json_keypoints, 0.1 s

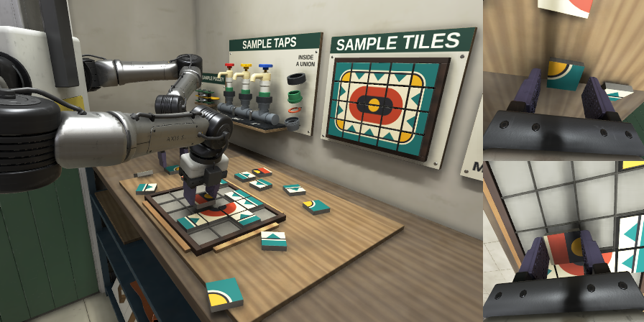R 486 -215 62, -15 23 -96, 83 57 0, 47. L 370 58 49, 0 0 -100, -83 -55 0, 60. Base. Camera 556 -833 352, 4 95 -32, 100 -3 2
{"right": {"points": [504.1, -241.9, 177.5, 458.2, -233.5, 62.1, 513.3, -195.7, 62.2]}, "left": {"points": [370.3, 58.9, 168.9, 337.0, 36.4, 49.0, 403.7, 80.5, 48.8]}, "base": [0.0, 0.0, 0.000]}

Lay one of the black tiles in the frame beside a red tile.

{"right": {"points": [503.9, -240.9, 172.6, 461.3, -230.2, 57.1, 509.9, -197.0, 57.2]}, "left": {"points": [369.3, 58.7, 164.9, 336.0, 36.3, 45.0, 402.8, 80.3, 44.8]}}
